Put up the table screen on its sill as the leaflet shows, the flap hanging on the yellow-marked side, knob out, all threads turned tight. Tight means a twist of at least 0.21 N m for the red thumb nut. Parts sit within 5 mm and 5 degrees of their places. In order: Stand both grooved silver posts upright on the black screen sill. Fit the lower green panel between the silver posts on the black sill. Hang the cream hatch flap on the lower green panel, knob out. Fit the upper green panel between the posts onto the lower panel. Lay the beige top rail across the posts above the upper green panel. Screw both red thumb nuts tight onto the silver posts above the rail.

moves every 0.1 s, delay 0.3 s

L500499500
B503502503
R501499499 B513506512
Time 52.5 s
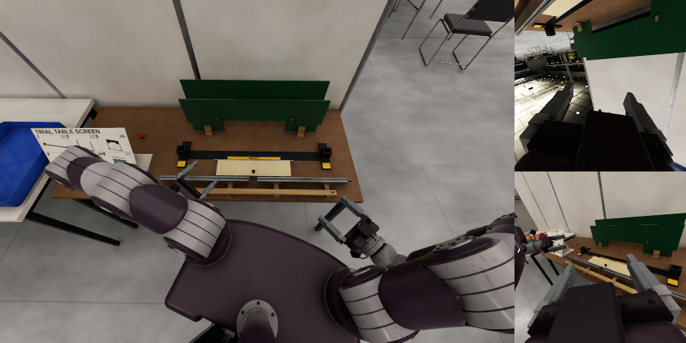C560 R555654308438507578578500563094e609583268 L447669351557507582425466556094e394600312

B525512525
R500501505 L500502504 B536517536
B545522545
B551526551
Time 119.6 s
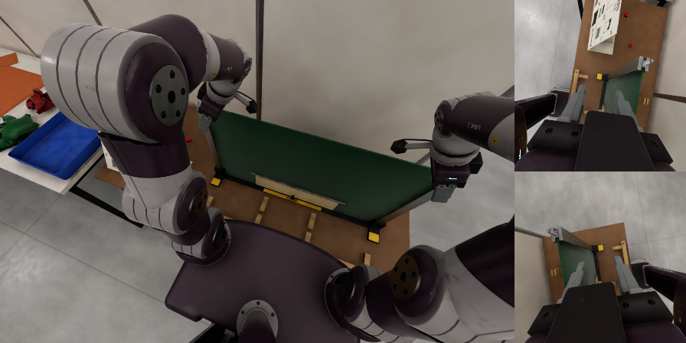C560 R609613306543589484465500406052e557530260 L458612363457589517535499594053e467530294

R498505493 L497505494
R497512486 L493512487
R495523476 L488523479
R494532469 L484532473
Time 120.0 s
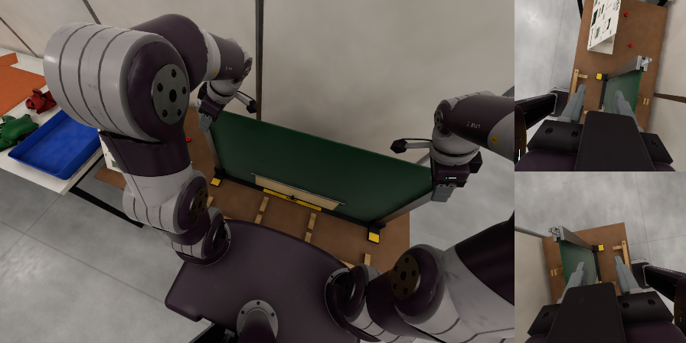C560 R609615305543589484465500406052e557530258 L458613362457589517535499594053e466531292

R493537465 L483538469
R492539463 L482540468
R493541465 L482541470
R494542468 L484542472
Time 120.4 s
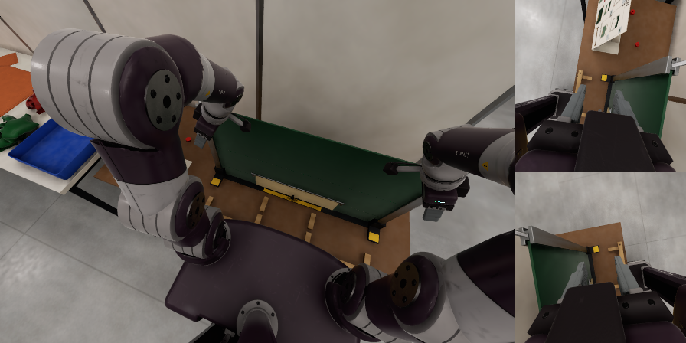C560 R607628294543589484465500406052e556530256 L452627352457589517535499594053e465531290

R495544474 L488545477
R495547479 L491547481
R496549486 L494550487499500500500
R497552491 L496552491
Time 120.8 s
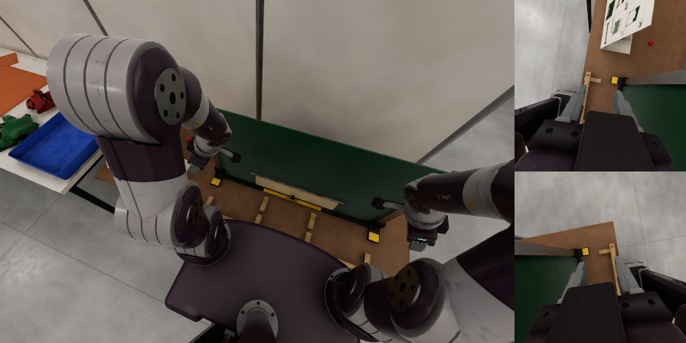C560 R604646280542589484465500406052e561534262 L445646340457589517535499594053e466534297

R498553493501500501500 L497553493500500499500
R498553493 L497554493
R498553494 L497554493501501498500
R498554494502500500500 L498553494
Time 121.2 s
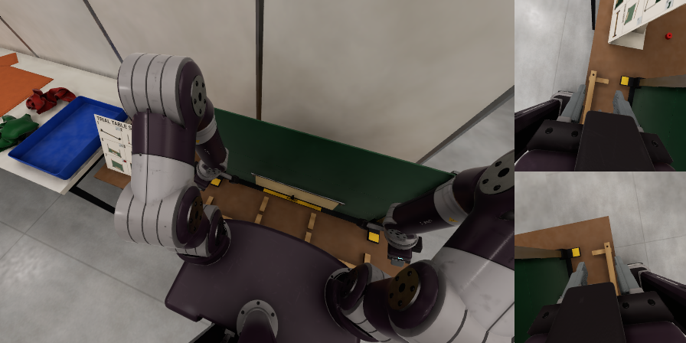C560 R602670274541590483464499407052e570549273 L443669335458589515534501594053e467550311

R498554495 L498553495501500499500
R499553495501499501500 L497553495
R499551495 L497551496500501499500
R499547496e519549517 L498547496e497549536
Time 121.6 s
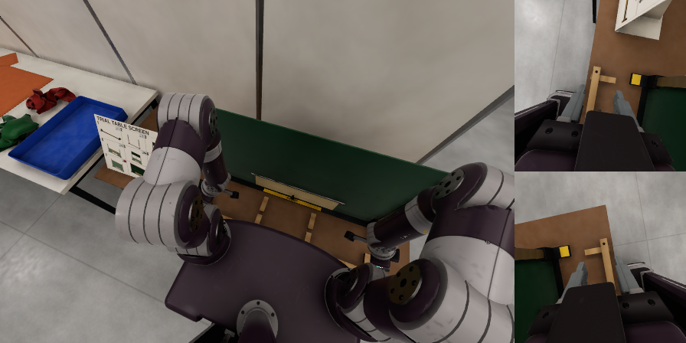C560 R601694271540590483463499407052e576572279 L442693332459590515534500594053e466572319

R499535498502500500500 L499536497
R500523500e513526510 L500524500502500499500e498527519
R501511499 L499510501502500499500
L499502500
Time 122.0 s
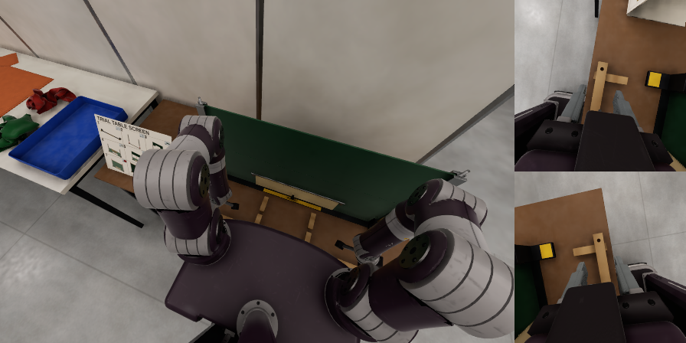C560 R599714268538591483464498407052e583592284 L441713329460590514535501594053e466592329

hold
hold
hold
hold
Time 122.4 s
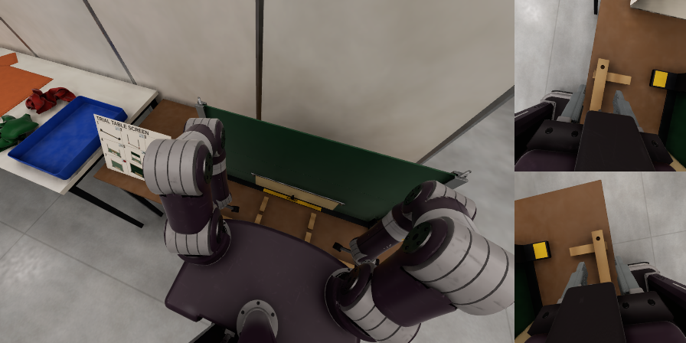C560 R600716268538591484464499407052e585595286 L441716330460591515535499594053e465595332

R500500501 L500500501
R501500501 L500500501
hold
L500500500
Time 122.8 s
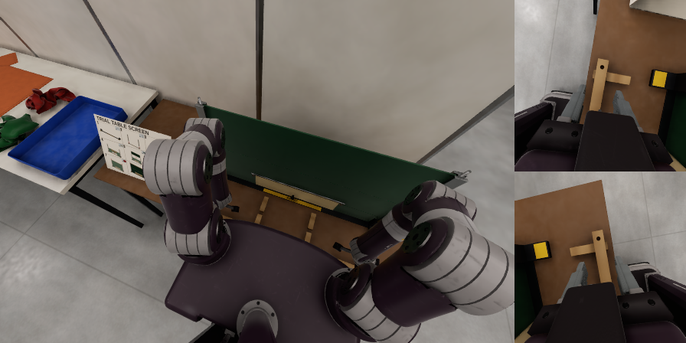C560 R600716268538591484464499407052e585595286 L441716330460591515535499594053e465595331

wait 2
R500507499 L499506500
R501516498 L498515500
R502526497 L496526499
R502532497 L496533499
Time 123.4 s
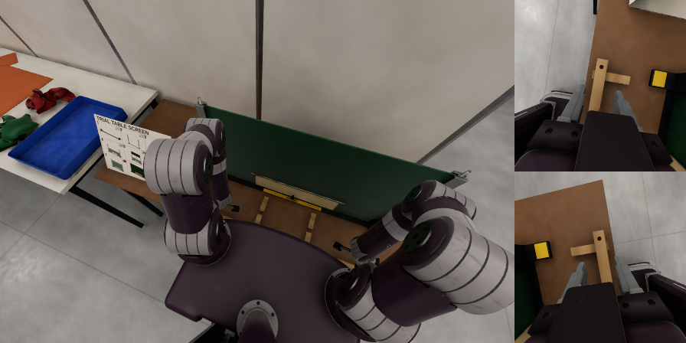C560 R600717269539591485464499407052e585596286 L441716331460591515535499594053e465596332

R502530497 L497530499
R502523498 L498522500
R501515498 L498514500
R500509499 L499509499e498511507
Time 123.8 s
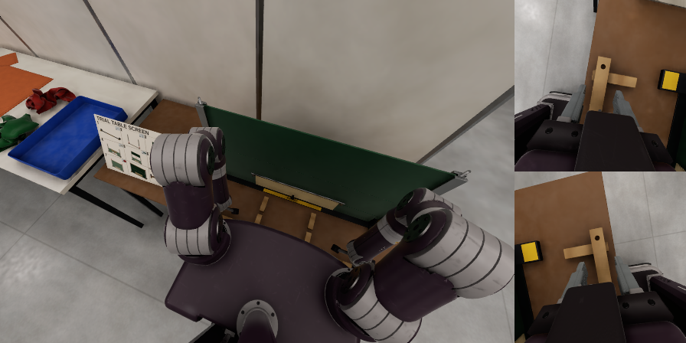C560 R601729267538591484464499407052e587609286 L439729330460591515535500594053e463609333

hold
hold
hold
hold
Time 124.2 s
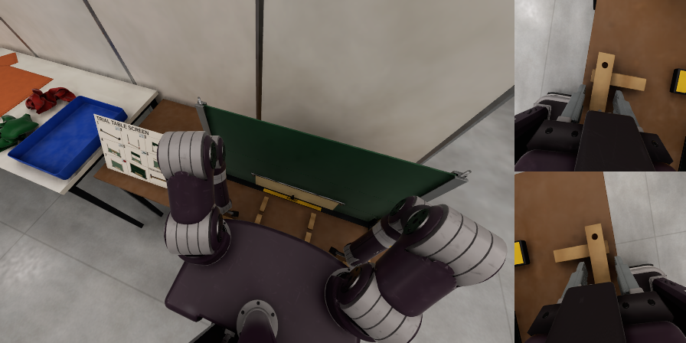C560 R601735267539591484464499407052e588613286 L439734331460591515535500594053e463614335

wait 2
R499499498 L499500499
L499500498
hold
L500499499
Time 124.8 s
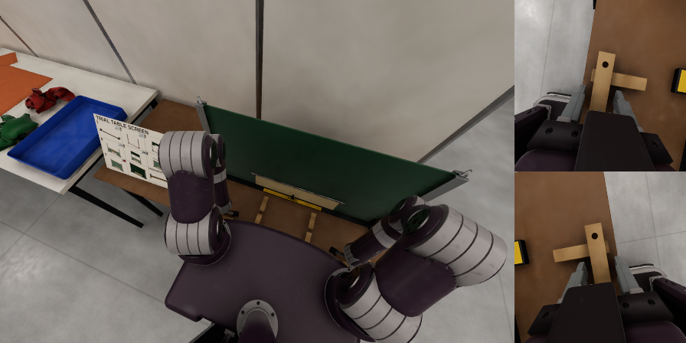C560 R601734267538591484464499407052e588613285 L439734331460591515535499594053e462613335

hold
R500500500500500500460 L500499500500500500460
R500500500500500500460 L500499499500500500460
R500499499500500500462 L500499499500500500461
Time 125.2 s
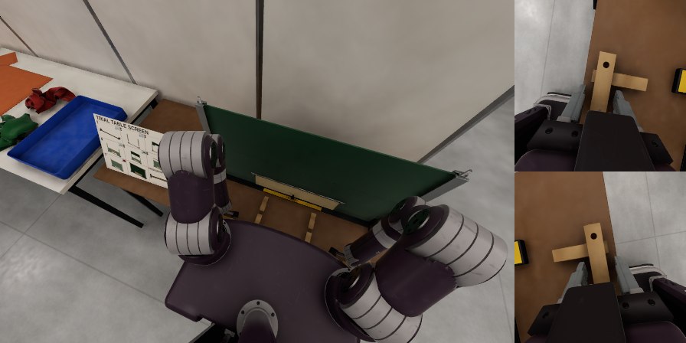C560 R601734267538591484464499407052e588613285 L439734330460591515535499594053e462614335

hold
R499498499
R500493500 L500493500
R500485501 L500485501
R501473503 L501473502
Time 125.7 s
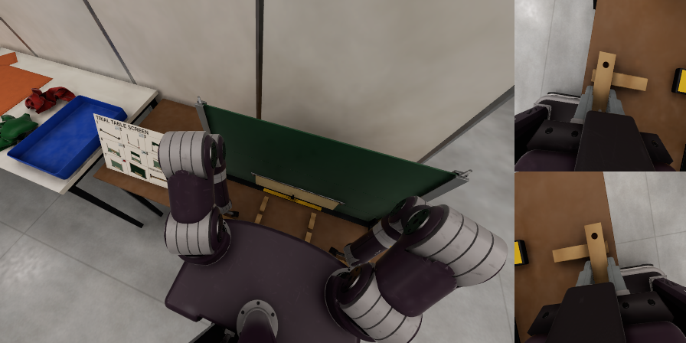C560 R601734267539591484464499407027e588613285 L439734330460591515535500594028e462613335

R502462504 L501462504
R503455506 L502454506
R503451509 L503451509
R504448511 L504449511
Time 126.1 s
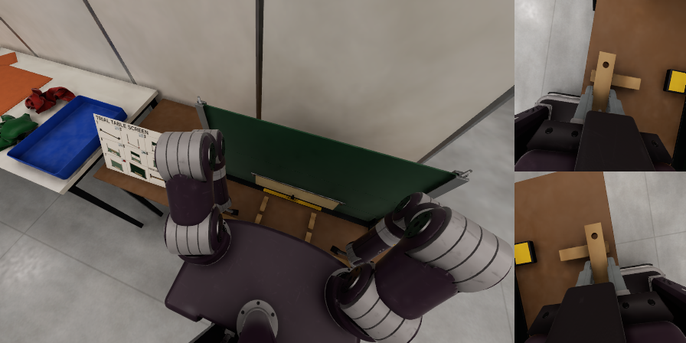C560 R602726268539591485464499407027e587602285 L439725331460591515535499594028e463602335

R505447511 L504448512
R505447511 L505447512
R505447512 L505446512
R505446512 L504446512
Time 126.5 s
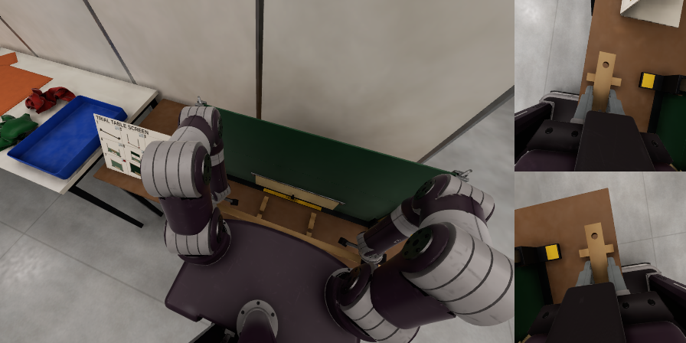C560 R603707272539591485464500407027e585585285 L441706335461591516535499594028e464585333

R505446512499500499500 L504447513
R505447512 L504447514
R506447512 L504447513
R507447513 L504446513500500501500
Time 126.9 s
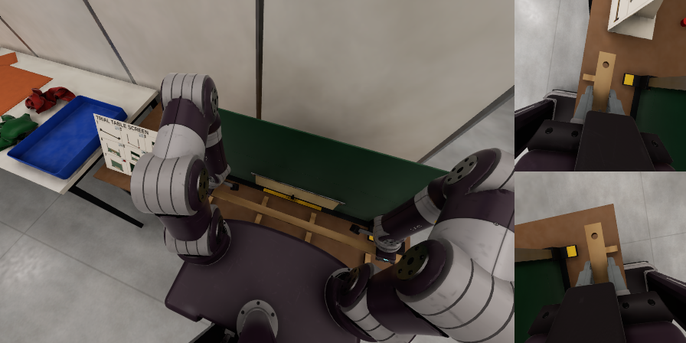C560 R606681278539591485464500407027e578556281 L443680341461591515535499594028e466556325

R506447512e475467472 L504447514e500467461
R506447512e472475466 L504447514e498477454
R506446512e474482467 L504446513e498483455
R506446514 L505446514
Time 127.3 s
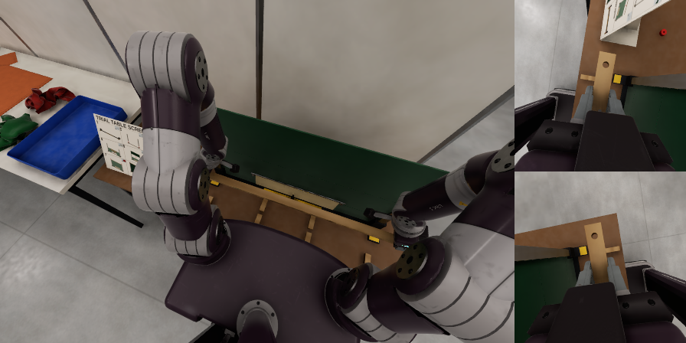C560 R609658284539591486465500407027e569538271 L445657347461591515535499594028e466538311

R507447517499500500500 L506447517
R508449520 L507448520
R509450522 L508449523
R510451524 L509451525
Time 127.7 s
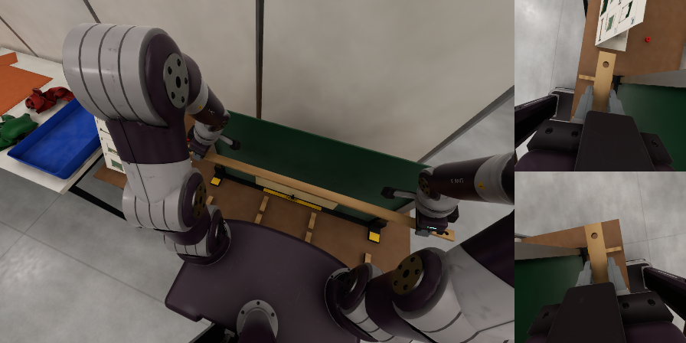C560 R611634291539591486465501406027e560531259 L447634353461591516535499594028e465531295

R510454526 L509454526
R511463529 L510463529
R512473530 L511472531
R511482527 L510482527
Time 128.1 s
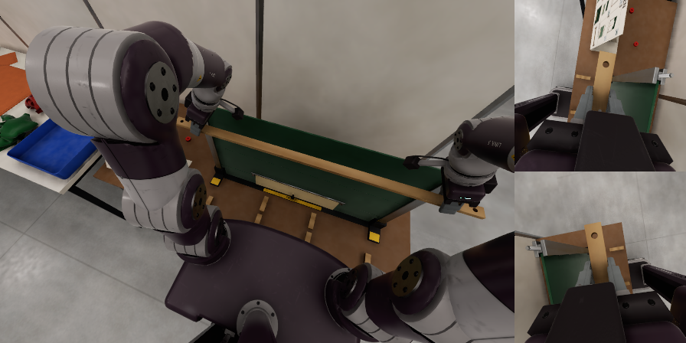C560 R615613300539591485464500407027e558530257 L451612363461591515535499594028e465530293

R509488520 L507488521
R505493511 L504493512
R502495504 L501495505
R501497501 L499497501
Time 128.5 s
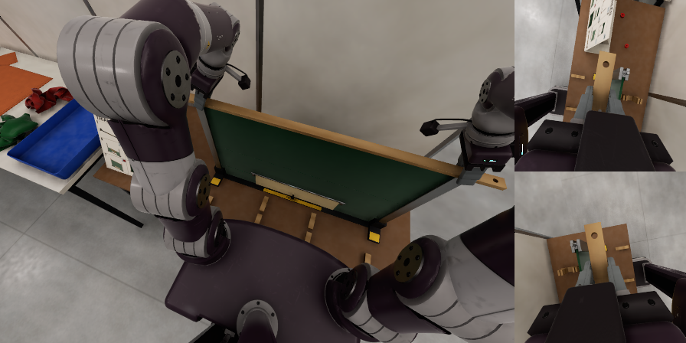C560 R619603310539591484464499407027e561531263 L455603373460591515535500594028e466531299

hold
hold
R502503502 L500502503
R503506505 L501506506
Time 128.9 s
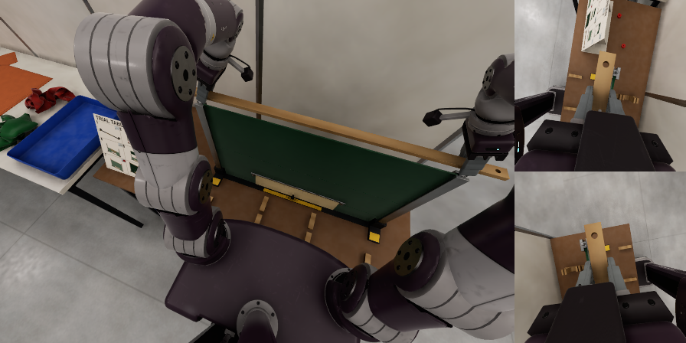C560 R621602314539591485464500407027e563532265 L456601377460591515535500594028e467532302

R504511510 L503512510500500500500
R505516515 L504517514
R506518516 L505519515
R505517514 L505518513
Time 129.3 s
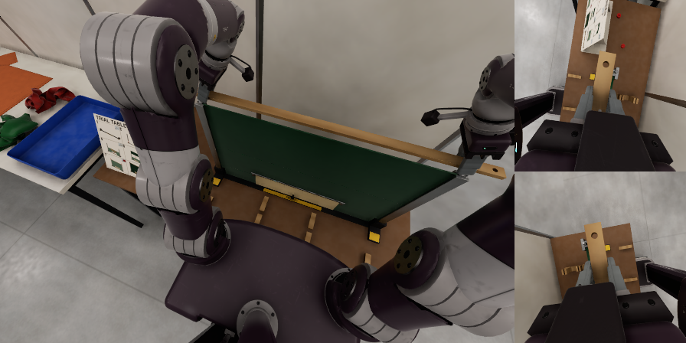C560 R621604316539591485464500407027e564533269 L457603379460591515535500594028e468533305

R503513508 L503513507
R500509501 L500509502
R499506498 L499506499
R499505498 L499505498
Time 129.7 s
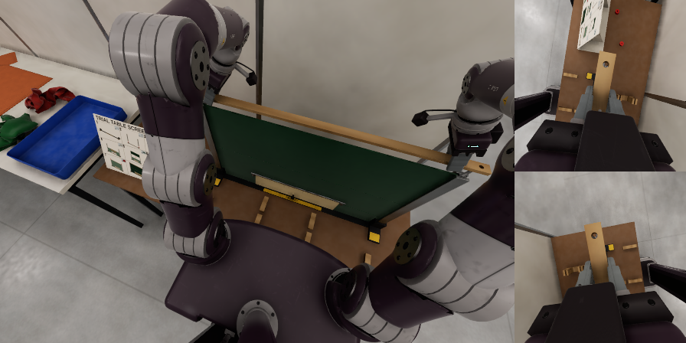C560 R624611323539591484464499407027e567536274 L459611384460591514534500594028e469536312

R500504499 L500504499
R500503500 L500503499
R500501500 L500501499
hold
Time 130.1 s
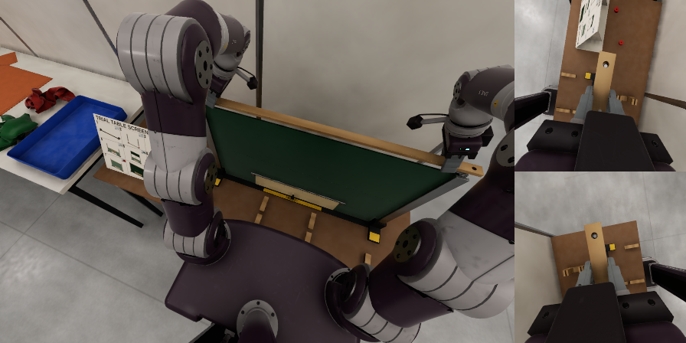C560 R624615323539591485464500407027e568537276 L459614385460591515535500594028e470537313

hold
hold
hold
R500501499 L500501499
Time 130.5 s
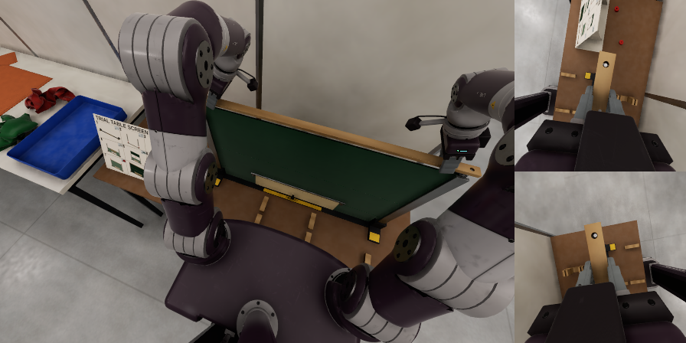C560 R624615323539591485464500407027e568537276 L459615385460591515534500594028e470537313

R500504499 L500504499
R499508498 L500508499
R499510498 L499510499
R499508499 L499508499
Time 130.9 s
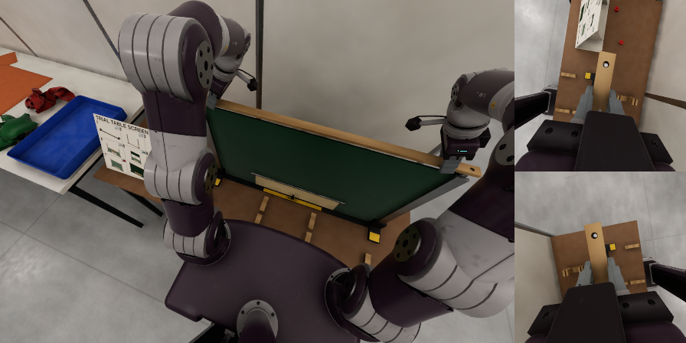C560 R624616323540591485464500407027e568537276 L459615385460591515535500594028e470537313

R500505499 L499505499
hold
hold
hold
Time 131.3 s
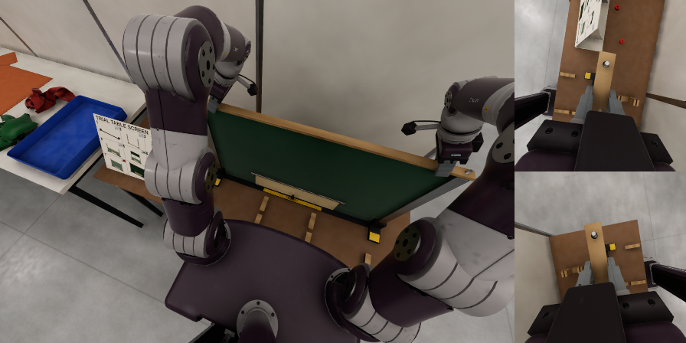C560 R624620323540591485464500407027e569537277 L459619385460591515535500594028e470537314

hold
R500500499500500500522 L500502499500500500522
hold
hold
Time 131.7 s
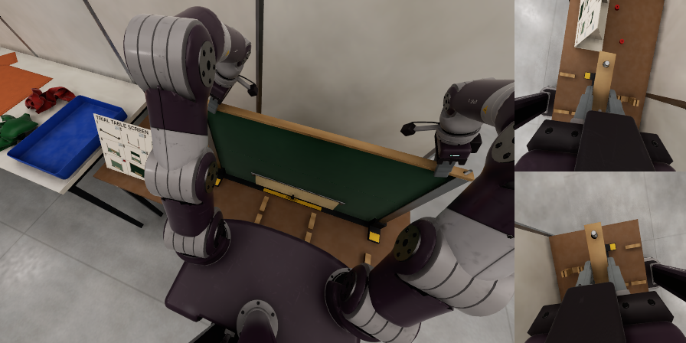C560 R624620323539591485464500407027e569538277 L459619385460590515535500594028e470538315

hold
R498495499 L500495498
R497489499 L501488498
R495481498 L502480495
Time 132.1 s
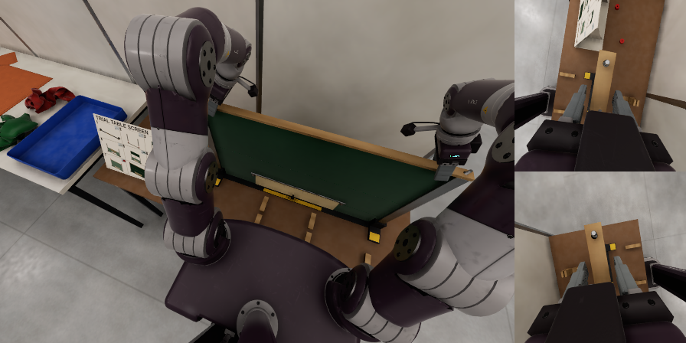C560 R624620323539591485464500407049e569538277 L459620385460590515535500594050e470538315

R492474496501500499500 L503473491501500500500
R488478486503500498500 L500477482503500499500
R485491472506500498500 L494491469506500498500
R482504463508500497500 L490504461508500497500
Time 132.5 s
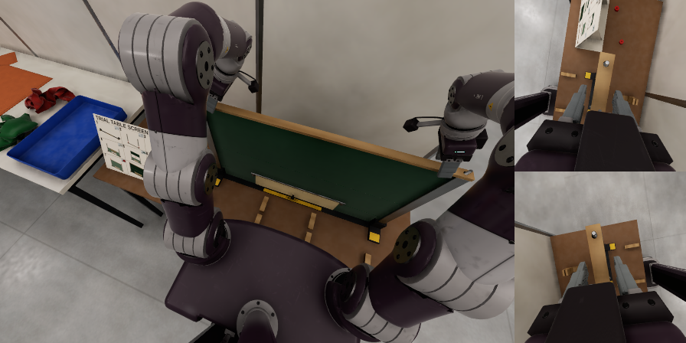C560 R622613322540590485465501407049e566536273 L460612383460590516535499594050e470536310

R481512462509500497500 L491512460509500495500
R482520470511500498500 L495520467510500494500
R485528482513500498500 L499527476511501493500
R486533491515499498500 L504533484512501492500
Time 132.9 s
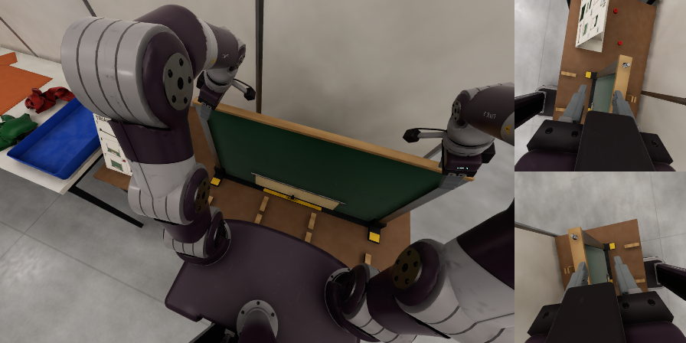C560 R615613310544590496465513407049e558530258 L457613369464590527535486593050e466530293

R487536497516499498500 L508536490514501491500
R487533499515499499500 L510532491512501491500
R487526499512499501500 L510526490508501491500
R489520498509499501500e499504498 L508521491506501493500e499508498
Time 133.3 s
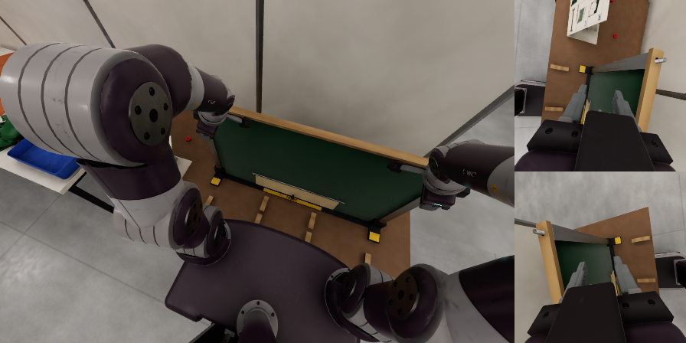C560 R608627305548587516467534412049e554530251 L458626362474586544533465588050e464531285

R491518498508499501500e501502501 L506518492505501494500e500507501
R489520499508500503500 L508520491504500493500
R485523500508500505500e502509504 L511522489502500491500e501504510
R481523498508500506500e506506511 L512523486501500490500e503503516
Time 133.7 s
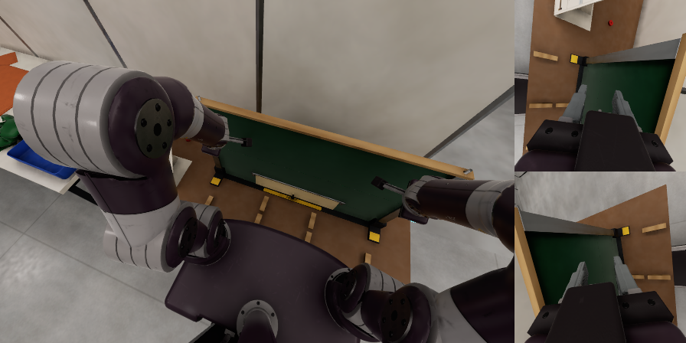C560 R603637304546584529468546417049e554533252 L462636358484583553530453583050e464533285

R477526497508500508500 L515526482500500489500
R472530496508501511500 L519530479499499487500
R471527495507501511500e511510518 L519527478498499486500e504510521
R477519497506500509500e512506518 L515520483498500489500e504506523
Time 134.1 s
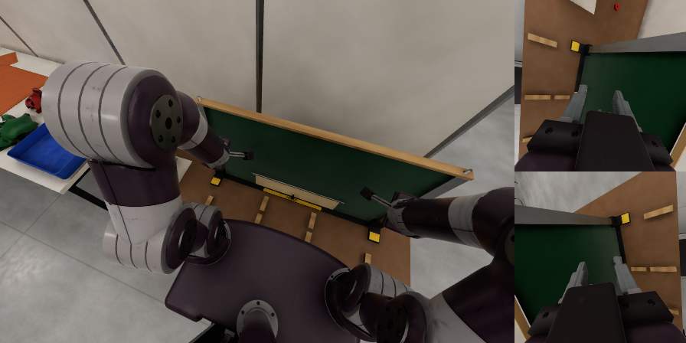C560 R595648302539584537463552423049e556537254 L467647352496584555523448582050e465537289

R487511500504500506500 L510511490499500493500e503504517
R495504501 L505504497e502502508
Le500500502
R500499500
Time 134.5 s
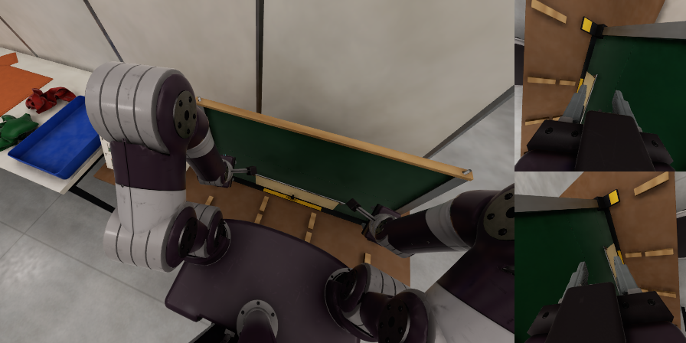C560 R586658301529585543456552427049e559540260 L473656345507585552515447584050e466540296

hold
hold
hold
R501500501 L500500501
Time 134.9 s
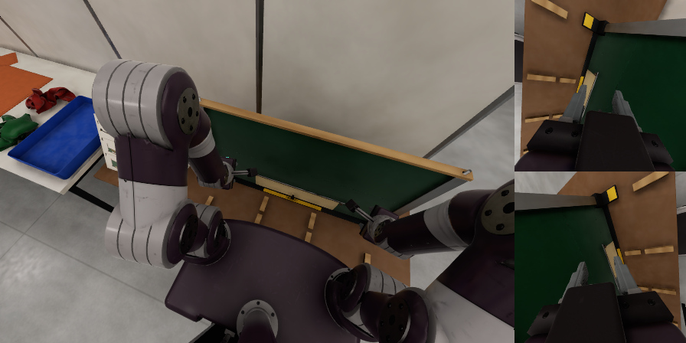C560 R586658301528585544455552428049e560541261 L474657345508585553514447584050e467541298

L500500501
hold
hold
hold
B500503500
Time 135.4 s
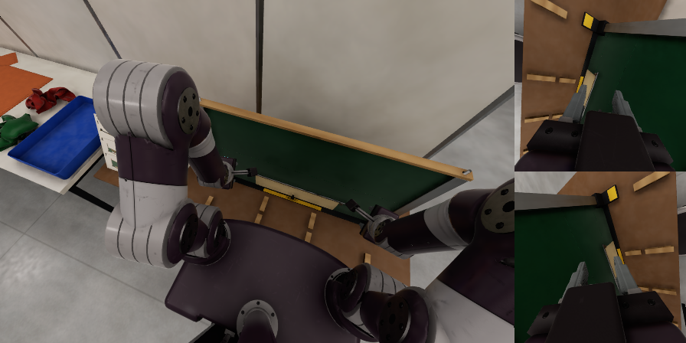C560 R586658301528585544455552428049e560541261 L474657345508585553514447584050e466541298

B501508500
B501515500
B502521500
B503527500
B504534500
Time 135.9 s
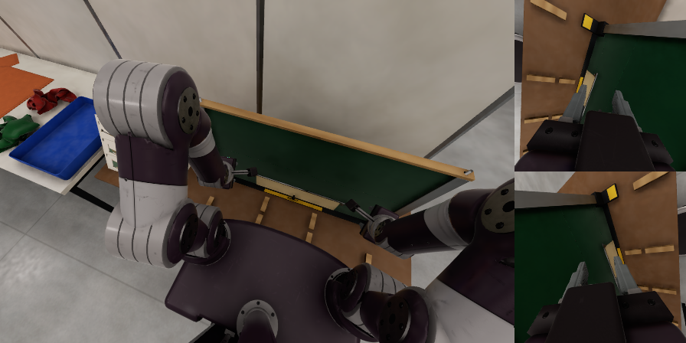C560 R585658301528585544455552428049e559541262 L474657345508585553514447583050e465541299

B504539500
B505544499
B505550499
B506555500
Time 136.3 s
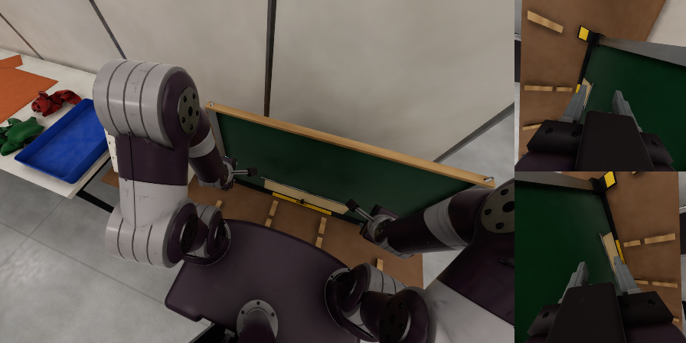C560 R585658301528585544455552428049e562541261 L474657345508585553514447583050e468541298

B506558500
L498500501 B507562500
B507565500
B507568499
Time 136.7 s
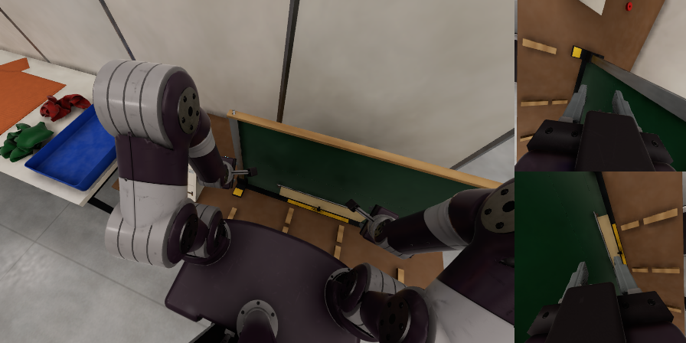C560 R586658301528585544455552428049e560541262 L474657345508585553514447583050e466541299

B507570499
B508572500
B508573500
B508573499
